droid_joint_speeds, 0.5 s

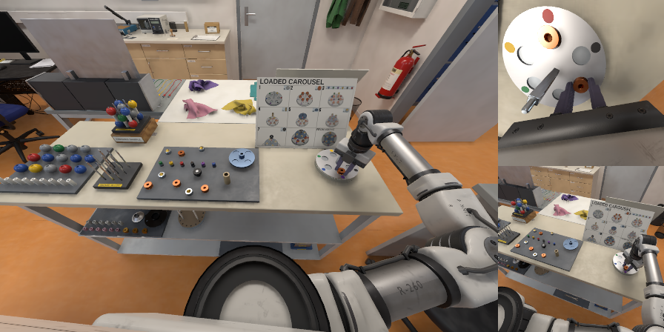R joints 80 91 -87 89 -89 92 -127, 698 -327 40, 1 0 -100, -70 -72 0, 27. Torso joints 615. Base. Camera 248 6 544, 66 5 -75, 8 -100 0

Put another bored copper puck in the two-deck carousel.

[0.00, 0.00, 0.00, 0.00, 0.00, 0.00, 0.00, 0.64, 0.000, 0.000, 0.000, 0.000]
